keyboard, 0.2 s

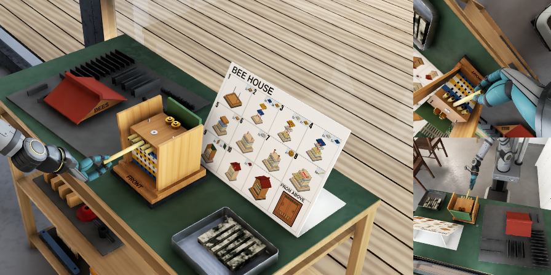R -248 991 1207, 77 0 64, 0 100 0, 3, tips 13 31 105, 20 48 106, 5 46 106. Base. Camera 1131, 0 60 80, 100 -1 0

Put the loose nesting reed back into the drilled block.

> d2 w2 x3
